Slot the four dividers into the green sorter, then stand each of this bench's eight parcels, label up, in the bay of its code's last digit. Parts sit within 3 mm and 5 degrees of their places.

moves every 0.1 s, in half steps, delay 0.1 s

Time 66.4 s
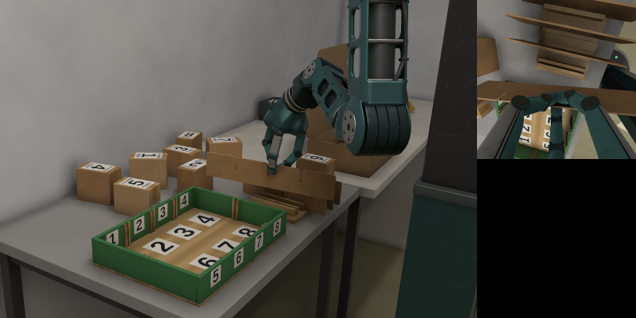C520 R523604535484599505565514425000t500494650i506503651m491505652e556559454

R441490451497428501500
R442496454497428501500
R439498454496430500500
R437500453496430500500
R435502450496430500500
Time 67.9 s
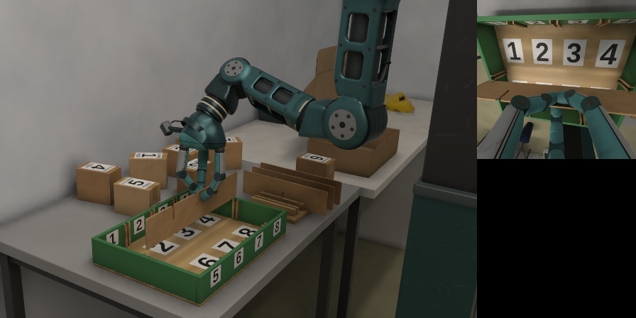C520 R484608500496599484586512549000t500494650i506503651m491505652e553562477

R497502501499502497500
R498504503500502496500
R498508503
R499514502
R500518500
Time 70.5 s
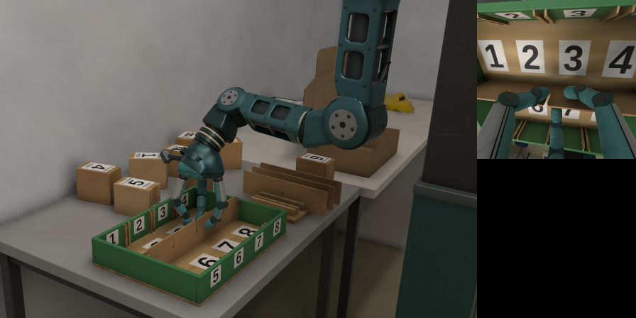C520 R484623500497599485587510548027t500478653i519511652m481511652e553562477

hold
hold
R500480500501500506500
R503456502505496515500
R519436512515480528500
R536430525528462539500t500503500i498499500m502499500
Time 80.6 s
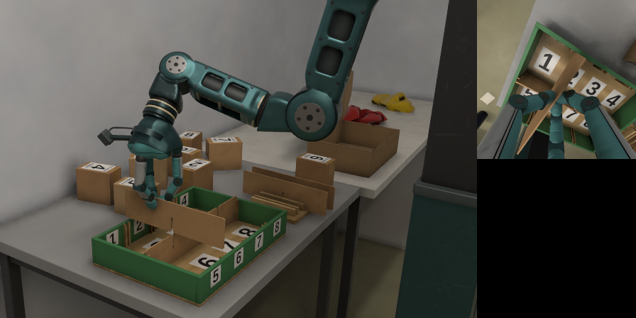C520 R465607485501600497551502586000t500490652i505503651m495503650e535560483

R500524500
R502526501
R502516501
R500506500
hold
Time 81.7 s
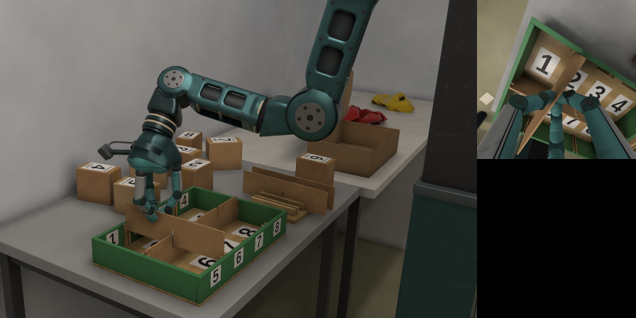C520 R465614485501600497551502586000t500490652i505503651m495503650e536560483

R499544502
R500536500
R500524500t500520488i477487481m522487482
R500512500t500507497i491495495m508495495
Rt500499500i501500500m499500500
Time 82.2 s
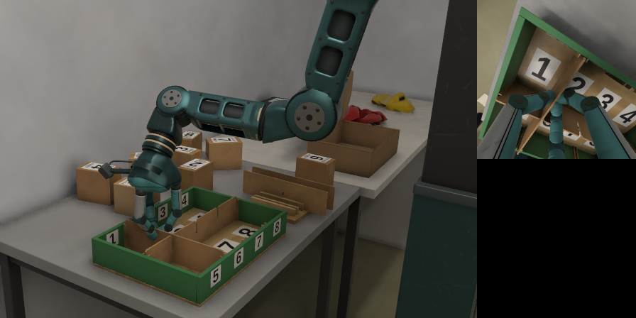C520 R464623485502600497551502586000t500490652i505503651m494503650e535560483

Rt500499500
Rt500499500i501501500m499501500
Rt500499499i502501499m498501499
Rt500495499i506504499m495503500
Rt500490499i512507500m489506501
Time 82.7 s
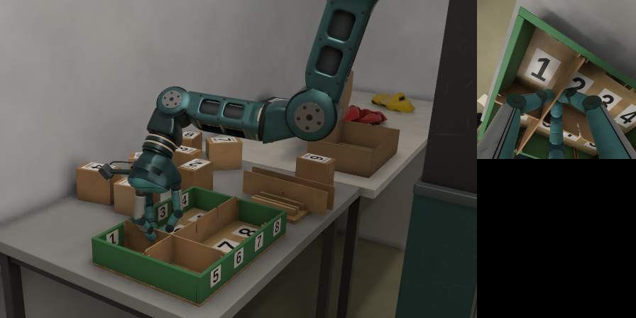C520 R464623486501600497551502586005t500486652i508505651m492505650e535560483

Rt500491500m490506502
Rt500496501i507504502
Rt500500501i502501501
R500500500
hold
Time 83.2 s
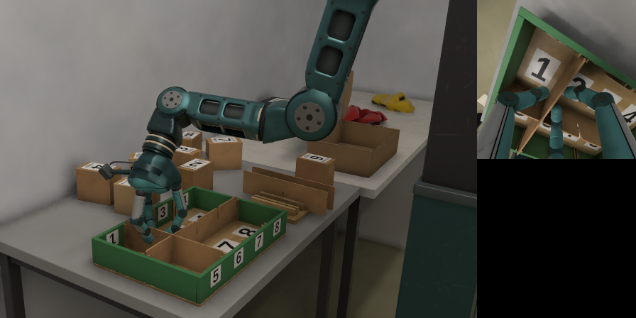C520 R464623485501600497551502586027t500478653i519511652m482510652e535560483

hold
R500480500
R502456504
R518434521500506500500
R538424545500514500500t500503500i498499500m502499501
R559440572500524500500t500503499i496498499m503498499
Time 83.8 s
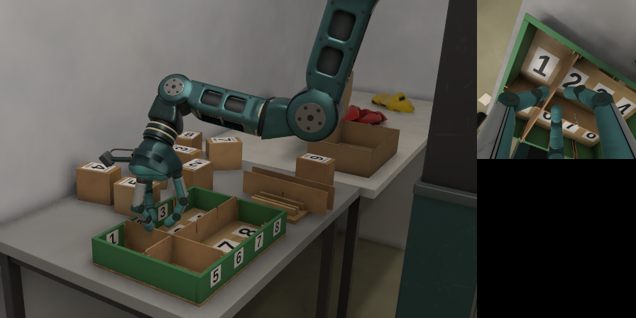C520 R466615487501600497552502585026t500478653i519511652m481511652e537561483

R573464591500532500500t500510496i488493495m511493495
R582484599501540498500t500502499i498499499m503498499
R584494603501544498500t500506498i493496497m508496497
R584500603501548498500t500496502i505503503m496503503
R582502603504550498500
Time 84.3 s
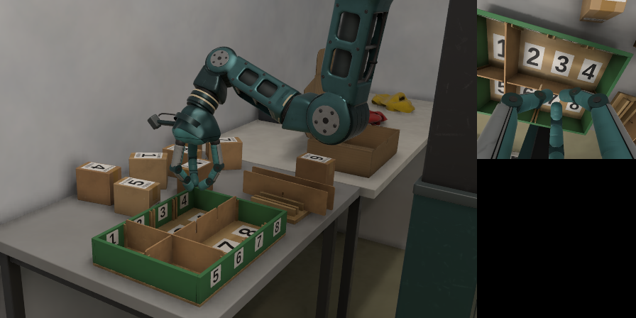C520 R484606510500600497575502566011t500485651i512507650m488507650e547562482

R583502604504552498500
R583500604504552498500
R583500604504550498500
R583502604504546498500
R583504604501542498500
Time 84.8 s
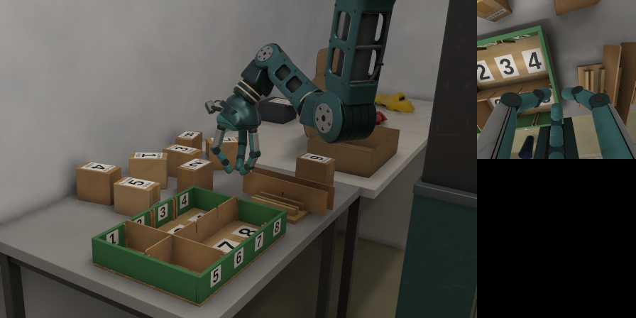C520 R505606537499600498597501526020t500482652i516509653m485509652e549562483

R582506603501538498500
R574510593502530497500
R564516578502520497500
R544522551503512499500
R522522528503506499500
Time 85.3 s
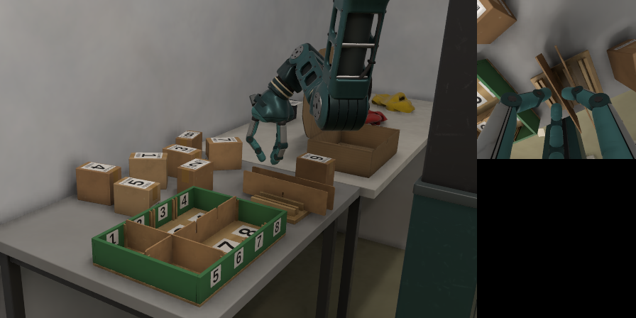C520 R525608561500600499600500496020t500482652i516509653m484509652e549560496

R508514510
hold
hold
R500516500
R502534501500502500500
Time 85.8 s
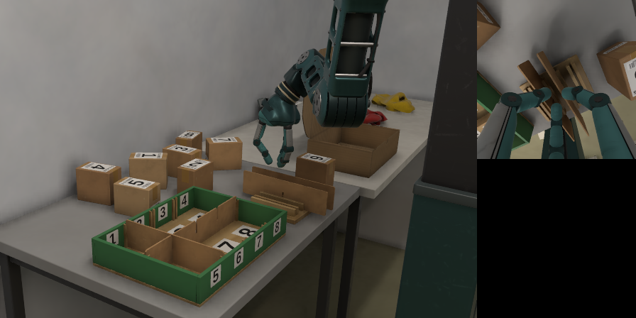C520 R528611565500600500600500494020t500482652i516509653m484509652e550560498

R502542501
R502538501t500502500i497498500m502499500
R500528500t500504500i495497500m504498500
R500520500t500504500m504497500
Rt500504500i495497500m505497500
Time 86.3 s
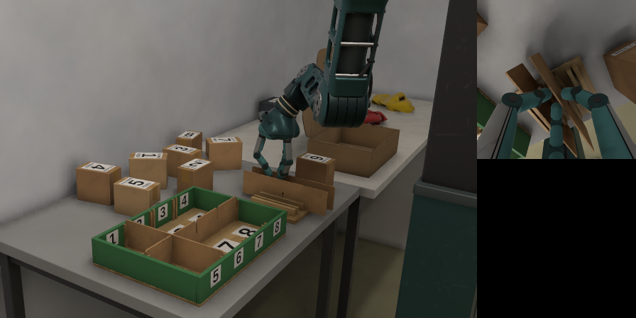C520 R528620565500600500600500493016t500483652i514508653m486508653e550560498

Rt500504500i495497500m505497500
Rt500504500i495497500m505497500
Rt500505500i499499499m501500499
Rt500505500m500500499
Rt500505500
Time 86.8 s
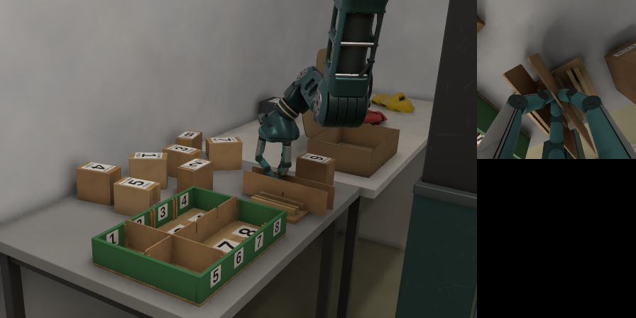C520 R528621565500600500600500493006t500489653i510506654m491505653e550560498

Rt500504498i492495496m507496497
Rt500513491i478488486m519489488
R500496500t500522484i468482474m529483477
R500482500t500525482i466480471m530483473
R497460498m529483474
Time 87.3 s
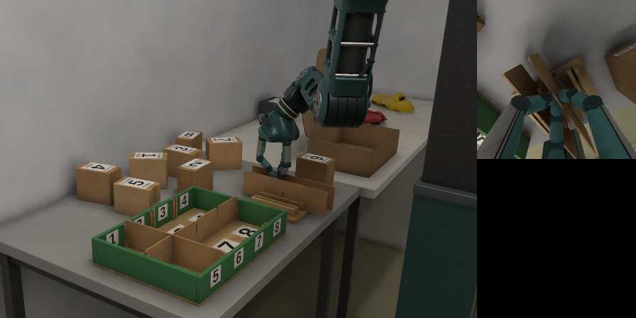C520 R528621565500600500600500493000t500493651i509505652m494503651e550560498

R487432487t500523484
R475414472500498500500
R452422449
R431444426500496500500
R416468412
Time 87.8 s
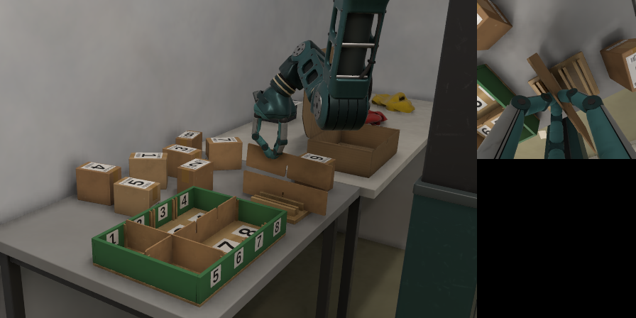C520 R523604560500600501600500494000t500494651i509505652m494503651e549560494

R414486408498496499500
R413496410498496499500
R414500411500496500500
R414504411502496501500
R416506412
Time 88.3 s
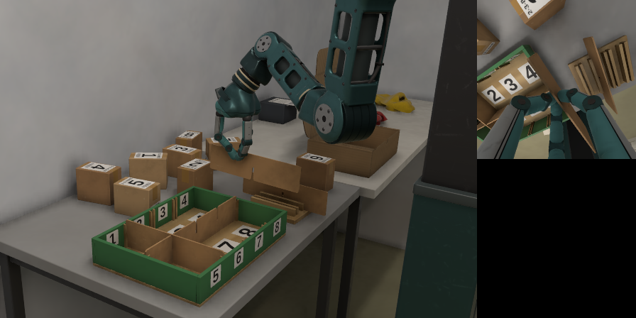C520 R501600536501600501600499497000t500494651i509505652m494503651e549562481

R424514422499498502500
R439522436499498502500
R463528460
R485526486
R498518499
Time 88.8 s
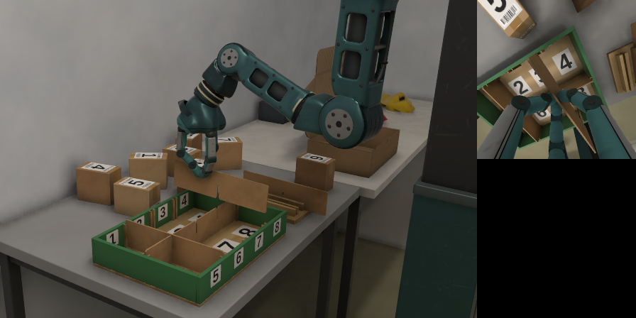C520 R484604518501600501600499499000t500494651i509505652m494503651e551562478

hold
hold
hold
R500500500499500497500
R500500500500502493500
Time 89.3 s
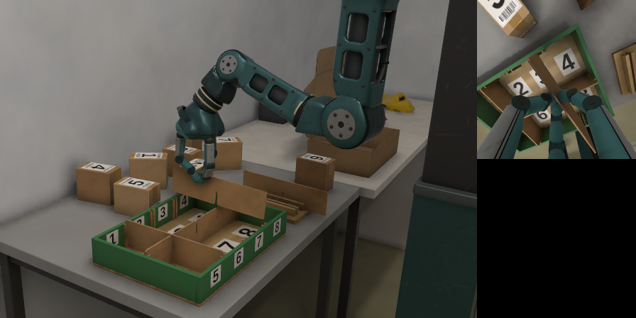C520 R483606517501600501600499499000t500494651i509505652m494503651e552562477

R499502502500502493500
R500506500500502496500
R500514500
R501520498
R500524500
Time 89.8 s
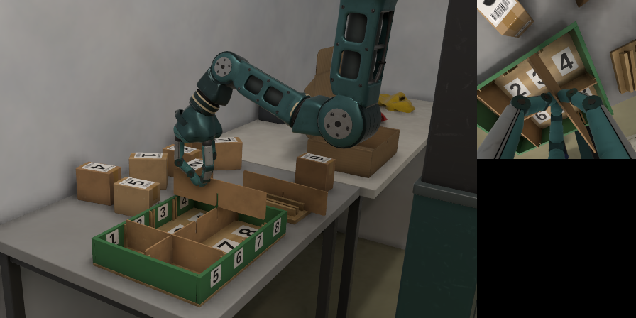C520 R483608517505600501600495498000t500494651i509505652m494503651e551562478

R500524500
R500516500
hold
hold
hold
R500514500
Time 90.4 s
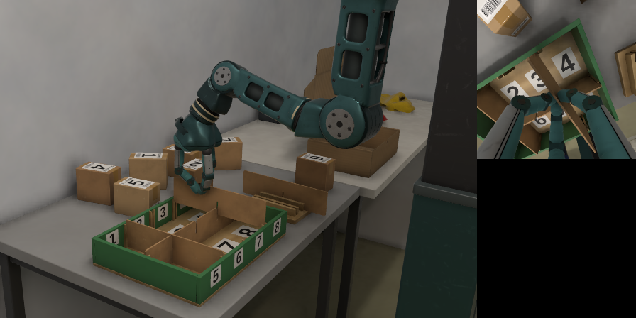C520 R483612517505600501600495498000t500494651i509505652m494503651e551562478

R500530500
R500542500
R500542500
R500534500
R500524500i468481472m528484475
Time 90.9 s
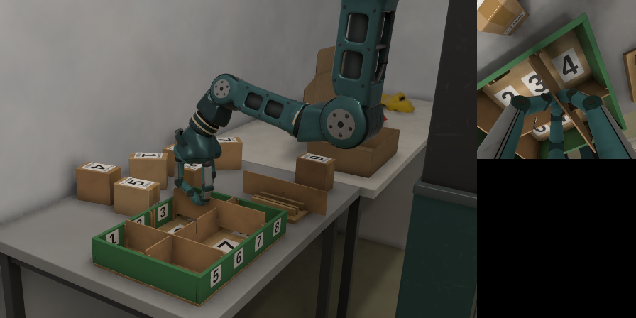C520 R483620517505600501600495498000t500494651i509505652m494503651e551562478

R498512499t500514490i476486481m520489484
Rt500498498i494497494m502499496
R500500500t500487501i508504499m489506501
Rt500485502i510506500m486508502
Rt500485503i510506502m485508504
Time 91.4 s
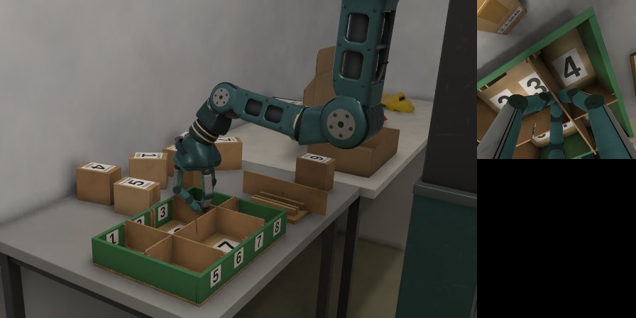C520 R483623517505600501600495498004t500490650i511506651m493504649e552562478

Rt500494501i506503502m493504502
Rt500500501i501501501m499501501
Rt500502500
hold
hold
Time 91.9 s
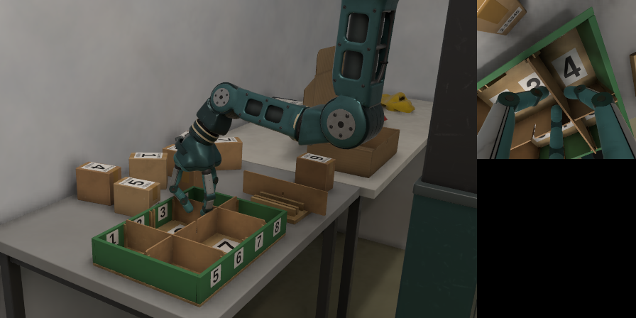C520 R483623517505600501600495498027t500478653i519511653m481511653e552562478

R500482500
R503460502
R516438515
R535426534500502500500t500503500i497498500m503498500
R557438560499502502500t500504498i494497497m506497497
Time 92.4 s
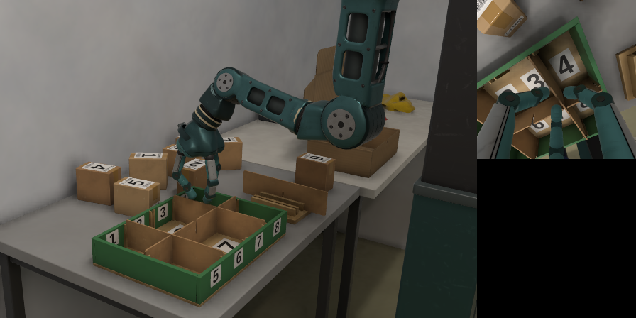C520 R486614519505600501600495498026t500479653i519511653m481511653e552562477

R577462577498504503500t500502500i498499500m502499500
R587482588t500501500
R588494589499502502500
R588502589499504502500
R586506585501504503500
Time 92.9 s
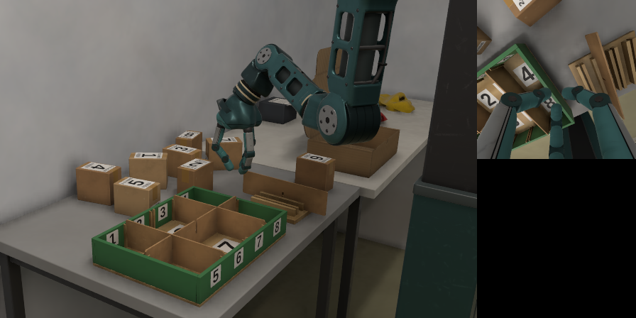C520 R506606540501600500600499495021t500482652i516509653m484509653e550562480

R578510575
R565516562500500500500
R541520540
R519520522
R507514507
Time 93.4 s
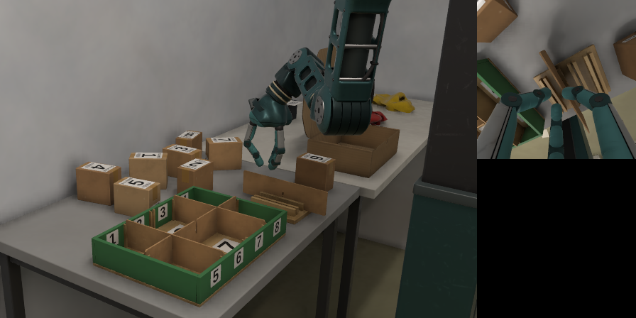C520 R522610556500600499600500494021t500482652i516509653m484510653e550561490

hold
hold
hold
R497516501500502500500
R497532501
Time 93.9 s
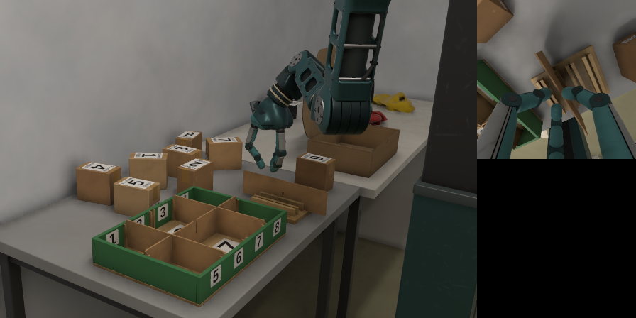C520 R523611557500600500600500493021t500482652i516509653m484510653e550561491

R498542499
R499540497t500502501i497498500m503498500
R499530497t500504501i495497500m505497500
R500518500t500505500m505497500
Rt500506499i495497499m506497499
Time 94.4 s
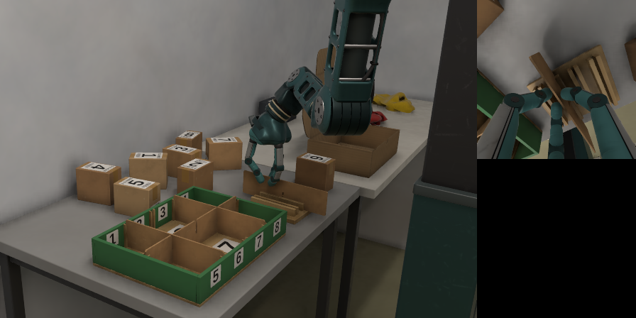C520 R522620556500600499600500493014t500484653i513508653m487508653e550561490

Rt500506499i495497499m506497499
R500500500t500505500i495497500m505497500
Rt500501500i500500499m502499500
Rt500509495i487493492m512493492
Rt500518488i475486481m523487481
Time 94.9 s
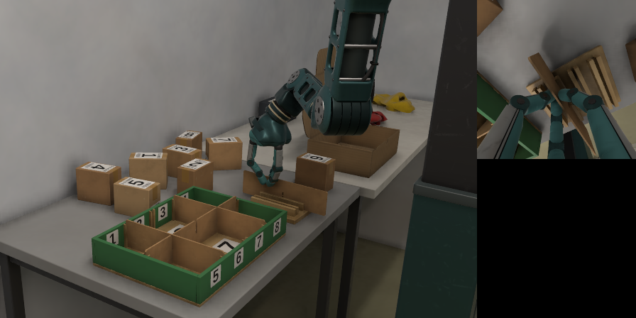C520 R522621556500600500600500493005t500490653i511506653m492505653e550561490

Rt500525483i468481473m530482472
Rt500523484
R500496500t500522485m528484475
R500478500
R497454498
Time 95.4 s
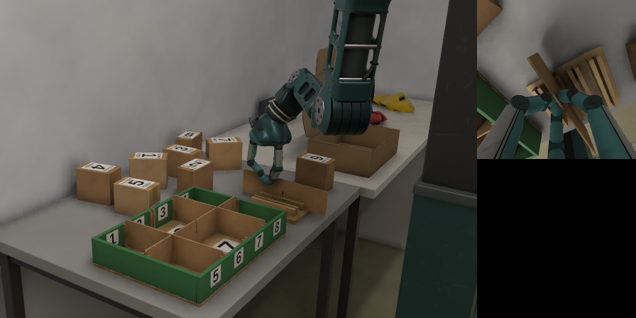C520 R522620556500600500600500493000t500494650i509505651m494503650e550561490

R483426482
R467408463500498500500
R444420434
R423448412500498500500
R410474399500498500500
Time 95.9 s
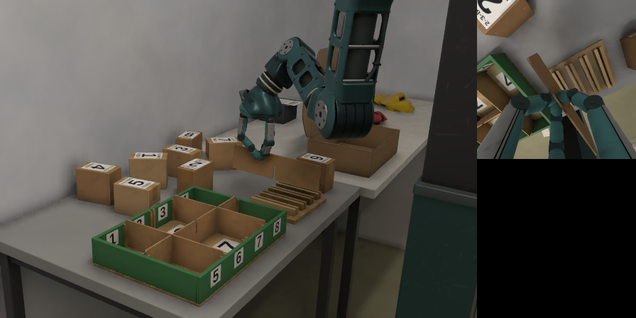C520 R514602547500600500600500494000t500494650i509505651m494503650e549562486

R408490398500496500500
R408498398
R410500399498498499500
R410502399498498499500
R412506400499498502500
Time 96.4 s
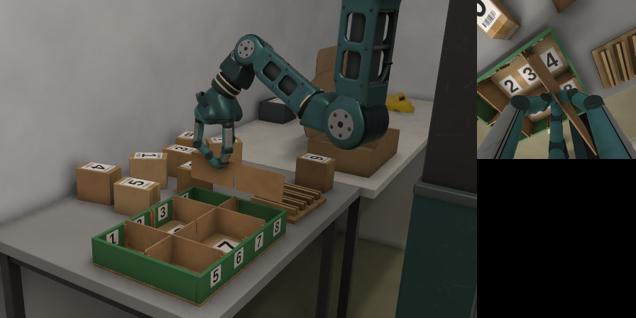C520 R490599520502600501600498496000t500494650i509505651m494503650e553562476

R418514408499498502500
R430522423499498502500
R455528451
R481530478
R496520495
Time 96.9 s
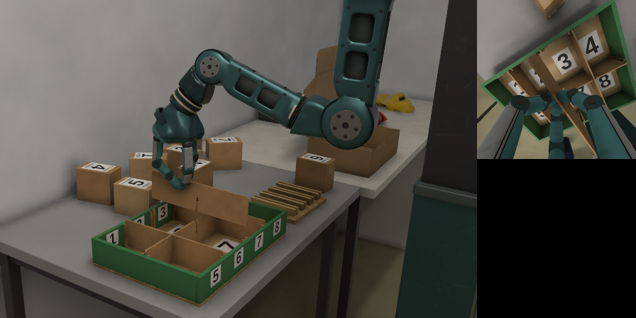C520 R474604501502600501600498498000t500494650i509505651m494503650e551562478

hold
hold
hold
R499502502
R501506503501500498500
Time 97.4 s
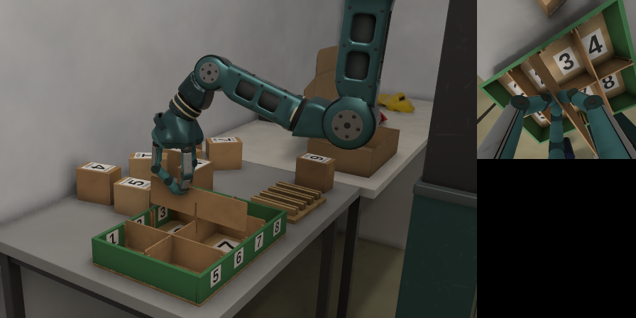C520 R474606500501600500600499498000t500494650i509505651m494503650e551562478

R501512503
R500520500
R500526500
R500526500
R500518500
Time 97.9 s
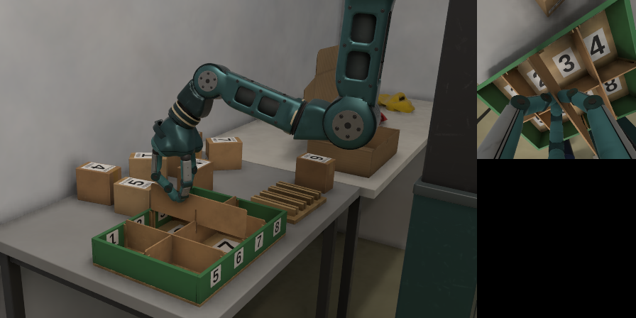C520 R474611501502600501600498498000t500494650i509505651m494503650e551562478

hold
hold
hold
R500514500
R500530500503500499500
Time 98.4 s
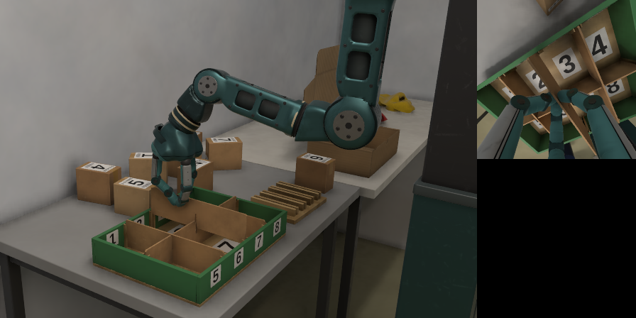C520 R474612501502600501600498498000t500494650i509505651m494503650e552562478

R501540498
R501542498
R500536500
R500524500t500521485i470483474
R499512502t500513491i478487483m519489484
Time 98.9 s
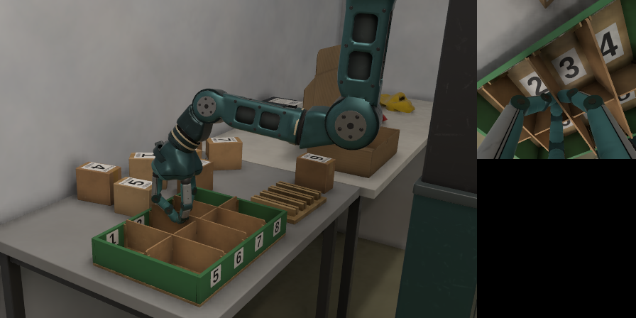C520 R474622500502600502600498498000t500494650i509505651m494503650e552562477

R500504500t500498498i495497495m502499496
Rt500487502i508505501m489506502
Rt500485503i510506502m486508503
Rt500485503i510506502m486508503
Rt500494501i505503501m493504501
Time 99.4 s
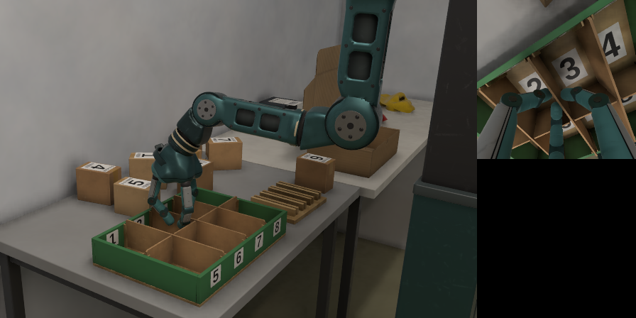C520 R474623501502600502600498498020t500481652i516509652m485509652e552562477

Rt500499500i501501500m498501500
Rt500502500
Rm499501501
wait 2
Rm498501501
R500496500
R500480500
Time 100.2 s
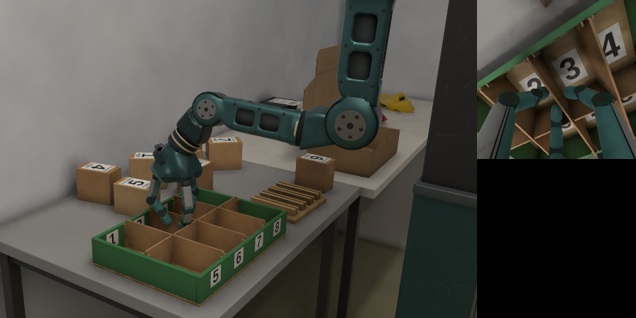C520 R474623501502600502600498498026t500478653i519511653m482510652e552562477

R498456503500498500500
R486430522500486500500
R467418548499470502500t500497500i502501500m498501500
R448436579497452501500t500492500i507504500m494504500
R434464601497440501500t500487500i511507500m489506500
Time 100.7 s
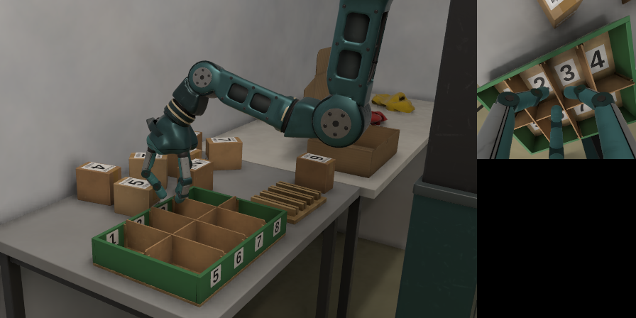C520 R469608507501600502599499512029t500477653i520511653m480512653e547562480

R432486604497438501500t500484500i515508500m486508500
R437498597497444501500t500484500i515508500m485509500
R445508584499456502500
R455514568500466500500
R471520546502480501500
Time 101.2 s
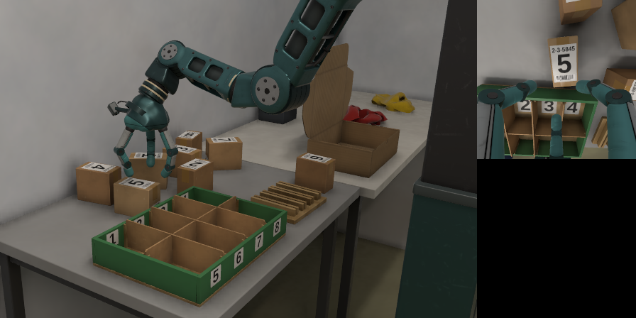C520 R453607531500600500582500557071t500456653i538522653m462522653e522554500

R484520525502490501500
R494516510
hold
hold
hold
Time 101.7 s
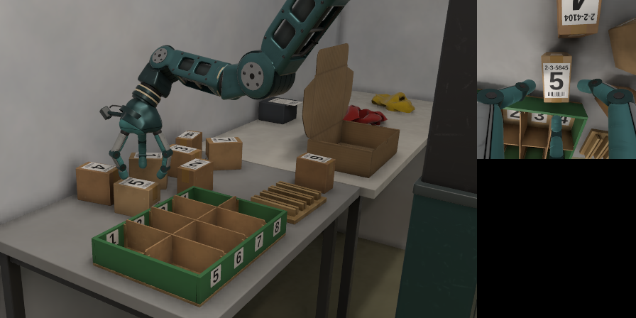C520 R449610537500600500578499562073t500455653i539522653m461523653e515548507

R501516498m501500500
R500530500499500502500
R500538500
R502536501t500503500i497499500m503498500
R500528500t500509500i493496500m508496500
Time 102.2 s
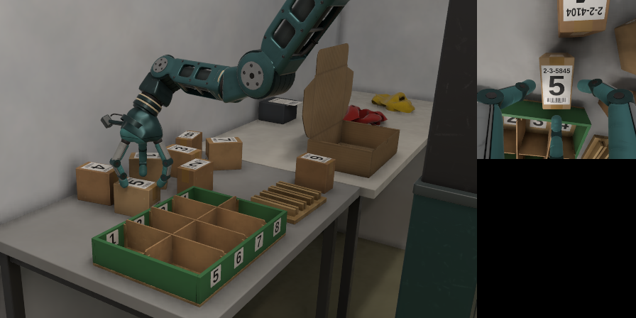C520 R450616536500600500578500562073t500455653i539522653m461522653e515548507

R500516500t500502499i497498499m503498499
R500506500500500500500t500506499i492496498m508495498
Rt500504500i497498500m504498500
Ri500500501m504498500
Rt500501500i498499500m502499500
